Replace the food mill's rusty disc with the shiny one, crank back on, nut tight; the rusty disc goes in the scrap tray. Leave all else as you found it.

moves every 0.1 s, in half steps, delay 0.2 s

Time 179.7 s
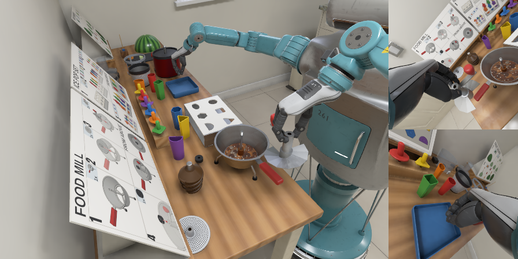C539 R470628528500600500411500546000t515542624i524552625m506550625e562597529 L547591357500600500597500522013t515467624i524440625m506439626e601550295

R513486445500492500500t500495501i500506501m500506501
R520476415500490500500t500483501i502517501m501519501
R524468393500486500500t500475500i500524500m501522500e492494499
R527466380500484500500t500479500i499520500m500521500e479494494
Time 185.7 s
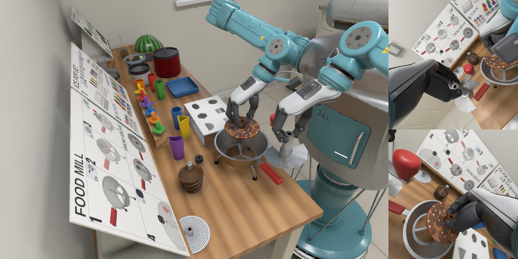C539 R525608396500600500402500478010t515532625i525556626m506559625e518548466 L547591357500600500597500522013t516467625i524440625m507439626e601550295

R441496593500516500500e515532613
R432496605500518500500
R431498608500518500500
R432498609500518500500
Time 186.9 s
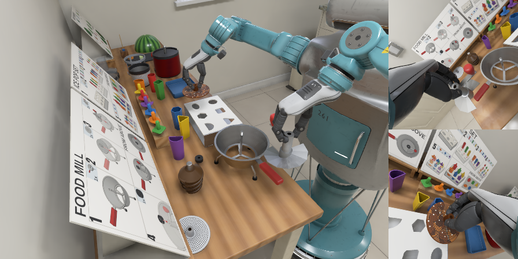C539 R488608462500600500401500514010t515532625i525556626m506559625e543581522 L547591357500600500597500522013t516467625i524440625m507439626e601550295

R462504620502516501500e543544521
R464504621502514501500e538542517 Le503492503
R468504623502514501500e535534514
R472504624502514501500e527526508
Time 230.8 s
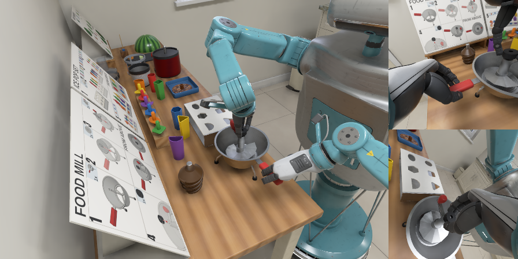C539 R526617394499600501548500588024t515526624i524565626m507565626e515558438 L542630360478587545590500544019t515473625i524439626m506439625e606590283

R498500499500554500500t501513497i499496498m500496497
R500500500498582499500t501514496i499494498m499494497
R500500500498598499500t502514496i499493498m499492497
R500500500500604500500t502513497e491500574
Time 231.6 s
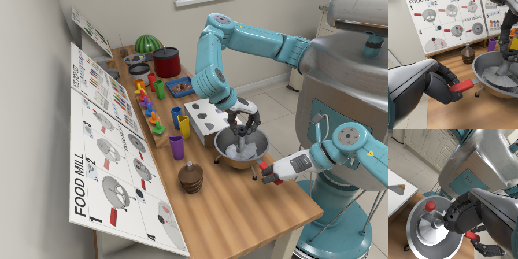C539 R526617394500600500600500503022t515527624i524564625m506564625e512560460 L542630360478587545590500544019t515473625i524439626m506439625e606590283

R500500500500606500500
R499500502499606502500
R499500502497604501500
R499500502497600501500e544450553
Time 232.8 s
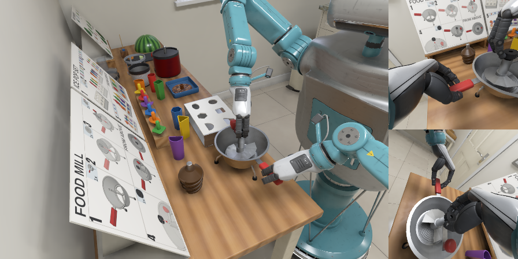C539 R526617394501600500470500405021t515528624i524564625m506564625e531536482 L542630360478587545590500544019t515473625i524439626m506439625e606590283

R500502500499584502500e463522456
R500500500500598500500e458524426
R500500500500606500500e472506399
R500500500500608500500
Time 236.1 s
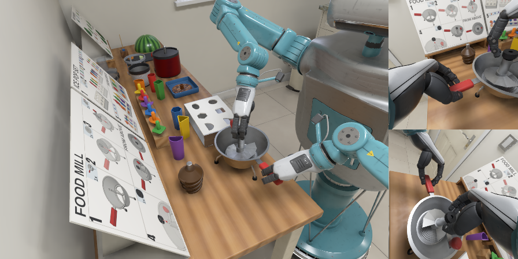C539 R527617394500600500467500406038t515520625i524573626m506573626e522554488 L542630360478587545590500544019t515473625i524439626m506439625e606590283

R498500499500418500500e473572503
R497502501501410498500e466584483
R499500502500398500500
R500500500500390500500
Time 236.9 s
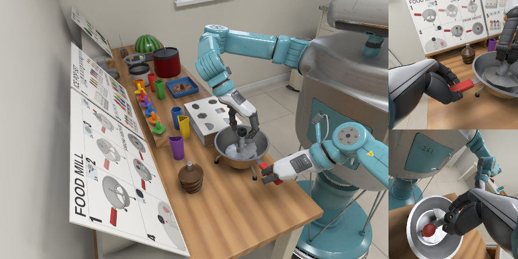C539 R526617394500600500588500452038t515520625i524573626m506573626e510575473 L542630360478587545590500544019t515473625i524439626m506439625e606590283

R500502500501388503500e496488400
R500502500501388503500
R500500500501388503500e510476414
R500500500500388504500e519448424
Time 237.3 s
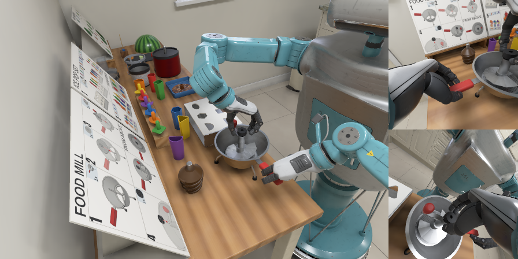C539 R526617394501600499595499530038t515520625i524573626m506573626e509574453 L542630360478587545590500544019t515473625i524439626m506439625e606590283

R500498500500388504500e529422436
R500498500503416503500e527436452
R497500501503460503500
hold
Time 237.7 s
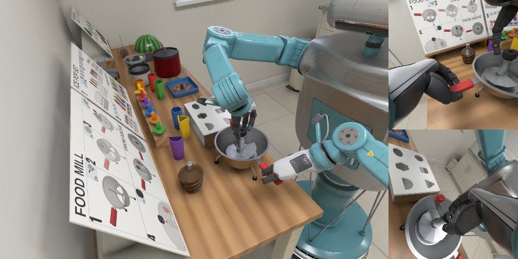C539 R527617394500600500550500587038t515520625i524573626m506573626e513562439 L542630360478587545590501544019t515473625i524439626m506439625e606590283

R499500502500500500500
hold
Rt500503500i500498500m500499500
Rt500507500i500494500m500494500e502494501
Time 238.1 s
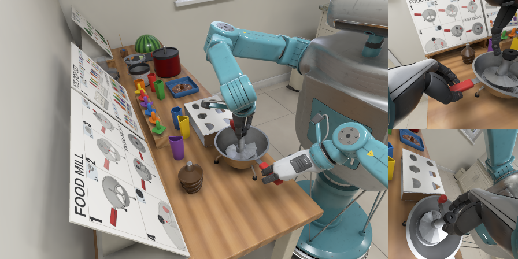C539 R526617394500600500546500589038t515520625i524573626m506573626e514562439 L542630360478587545590500544019t515473625i524439626m506439625e606590283

R498500499500502500500e505486498
R501500498t500506500i500494500m500494500e508480497
R500500500500504500500t501500500i500494500m501494500e506484502
R500500500i500494500m501494500e502494501
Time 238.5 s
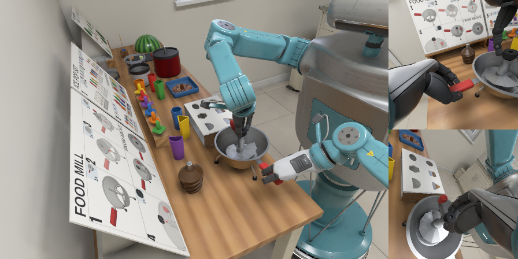C539 R526617394500600500547500588026t515526625i524567626m506567626e515559438 L542630360478587545590500544019t515473625i524439626m506439625e606590283

R500500500500504500500i500499499m500497499e501496503 Li498511496
R500500500500514500500t501512497i499495498m499496498
R498500499499532502500t502521494i499491497m499492496
R498500499499558502500t502526492i498487496m499489495
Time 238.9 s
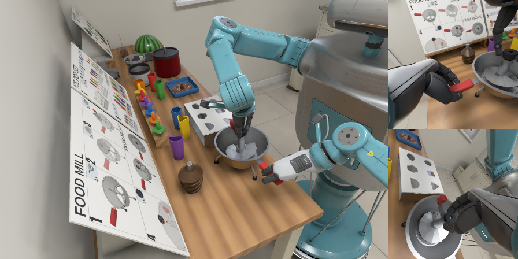C539 R526617394500600500552500586024t515526625i524565626m506564626e515558439 L542630360478587545590500544019t515473625i524439626m506439625e606590283

R500500500498582499500t503525492
R500500500498596499500m500489495
R500500500500600500500e492500572
R500500500500600500500
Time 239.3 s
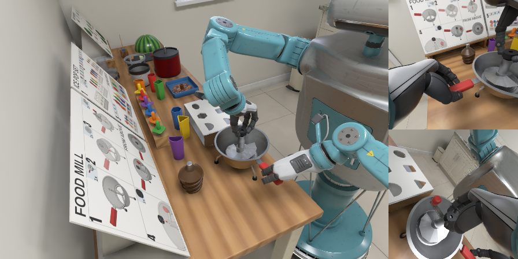C539 R526617394499600500588501547021t514528624i524564625m506564625e513560448 L542630360478587545590500544019t515473625i524439626m506439625e606590283

R500500500500600500500
R500500500498600499500e506496590 Le501500498
R500500500498600499500
R499500502500600500500e518498588
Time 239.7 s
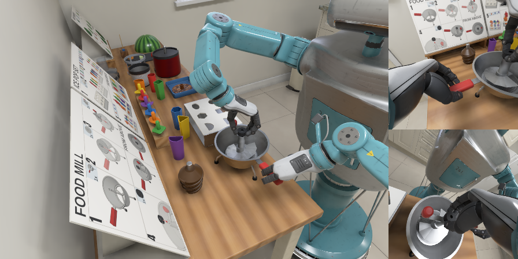C539 R526617394499600500597501476021t515528624i524564625m506564625e513560465 L542630360478587545590500544019t515473625i524439626m506439625e606590283

R499500502500600500500
R500500500500600500500
R500500500500600500500e539458556
R500500500498592499500
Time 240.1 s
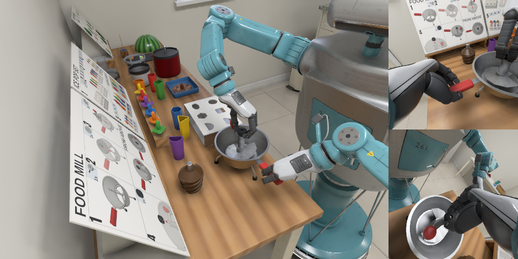C539 R526617394500600501556501417021t515528624i524564625m506564625e517557482 L542630360478587545590500544019t515473625i524439626m506439625e606590283

R502500501498582499500e549422512
R502500501500574500500
R502500501500568500500e554410471
R501500503500562500500e538440474
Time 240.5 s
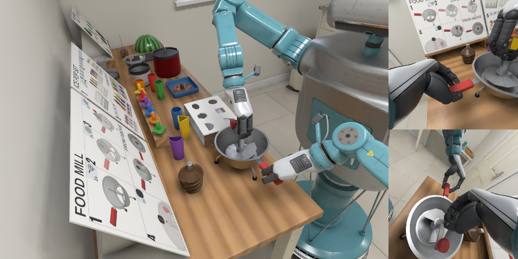C539 R526617394500600500498500400021t514528624i524564625m506564625e527542485 L542630360478587545590500544019t515473625i524439626m506439625e606590283

R502500501502558501500e513476482
R500500500502562501500e488508487
R498500499500572500500t507523493m499487495e469526481
R497500501500576500500e464528467
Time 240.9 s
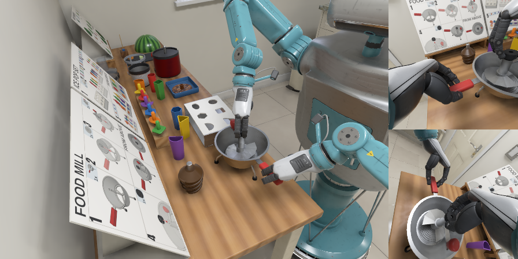C539 R527617394501600500456500410021t511529624i524564625m506565625e531536481 L542630360478587545590500544019t515473625i524439626m506439625e605590283

R497500501501570503500e469520454
R500500500499560502500e474514449
R500498500500550500500t511523492e482510452
R500498500500538500500e486508463
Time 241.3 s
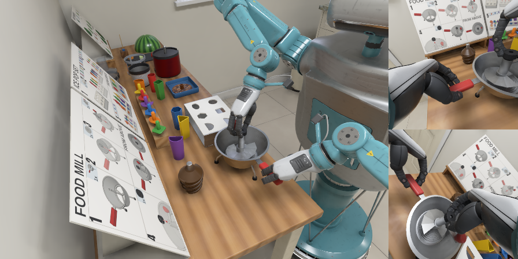C539 R526617394500600500419500441020t510529624i525563625m506564625e524540473 L542630360478587545590500544019t515473625i524439626m506439625e606590283

R500500500502520501500
Rt512523492
R499500502500502500500
hold
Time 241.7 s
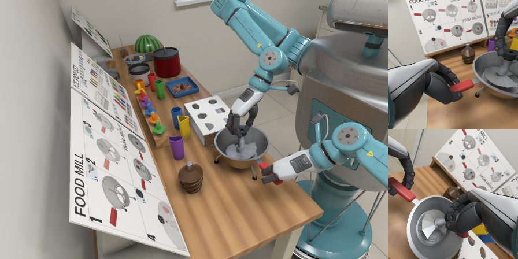C539 R526617394500600500410500455020t511529624i525563625m506564626e523541468 L542630360478587545590500544019t515473625i524439626m506439625e605590283

hold
R500500500500516500500
R500500500500526500500
R500500500500522500500
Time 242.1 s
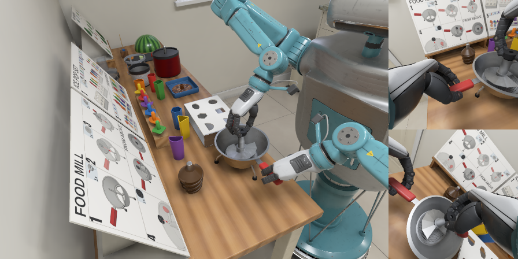C539 R526617394500600499409500459020t513528624i525563625m506564625e523541467 L542630360478587545590500544019t515473625i524439626m506439625e605590283

hold
Rt512524492i497489496m500487494
hold
Rt509518495i498491497m500490496 Lt502485496i498509497m500506498
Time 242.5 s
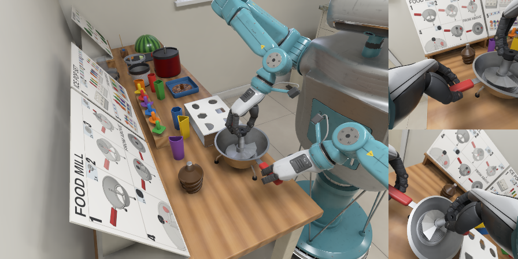C539 R526617394500600499406500467020t512528624i525562625m506565625e523540464 L542630360478587545590500544019t515473625i524439626m506439625e605590283

Rt503506499i499497499m499496499 Lt501495499i499503499m500502499
R499500502503500499500t500499500i500501500m499500500 L500500500501498498500t500501500i500499500m500499500
R499500502503498499500t500499500i500502500m499501500 Lt500501500i500499500
R499500502500498500500t501499500i500502500m500502500 L500500500501498498500t500502500i500498500m500499500
R499500502500498500500t501498500i500502500m500502500 L500500500501498498500t500502500i500498500m500498500
R500496500500498500500t501495500i499506500m500505500 L501496498t500505500i500493500m500493500
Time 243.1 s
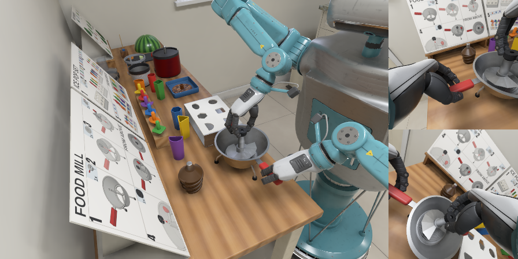C539 R526617394500600500406500466025t512526624i525565625m505567626e523540465 L542630360478587545589499545023t515475625i524437626m507437626e605590283

R500472500500500500500t502490500i499513500m500510500 L506478490500498500500t500509500i500488500m500488500
R499446502500502500500t502486500i499516500m501514500e505498526 L512458479t500513500i500484500m500484500
R491420522500504500500t502488500i499513500m501513500e503510555 L519432467499502502500t500513500i500485500m500485500
R482412547500504500500e506520579 L521414457t500507500
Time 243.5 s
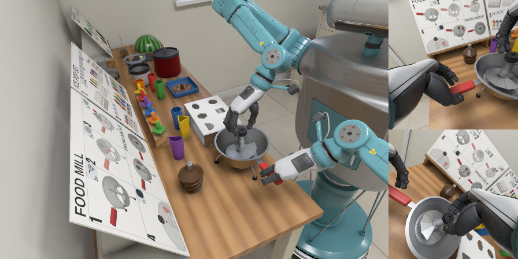C539 R526612394500600500406500466046t514516624i524578626m506577626e524539468 L543626358478587545589499546044t515484625i524425626m507425626e607587282

R472416567m500503499e505538598 L524408454
R469430574e511544594 L524414455500502500500
R472450562e511538573 L515434467500504500500
R481464544e506530541 L510456478
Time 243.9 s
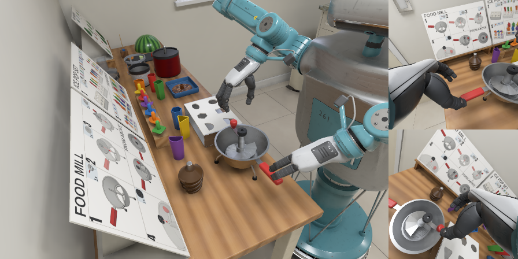C539 R521595407500600499406500467060t515509624i523584625m506584625e525546486 L548608349478587545589500545060t515491625i524416626m507416626e621577277

R490482522 L506480490
L501494496
R500500500
hold
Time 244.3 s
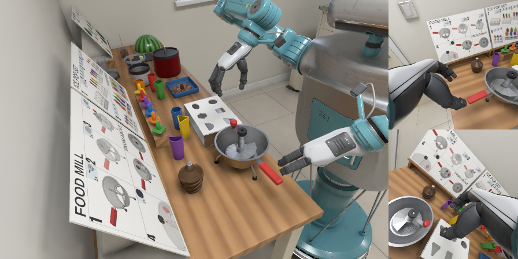C539 R518590413500600500406500467060t515509624i523584625m506584625e526550492 L550602346478587545590500544061t515491625i524416626m507415626e625575276

hold
hold
hold
hold
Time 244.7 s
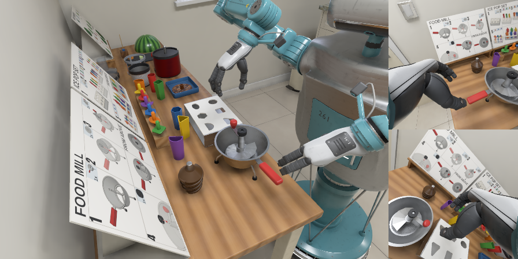C539 R519590413500600500406500467060t515509624i523584625m506584625e526550492 L550602346478587545590500544061t515491625i524416626m507415626e625575276

hold
hold
hold
hold
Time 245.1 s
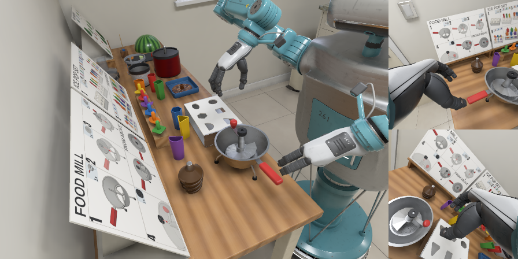C539 R519590413500600500406500467060t515509624i523584625m506584625e526550492 L550602346478587545590500544061t515491625i524416626m507415626e625575277

done
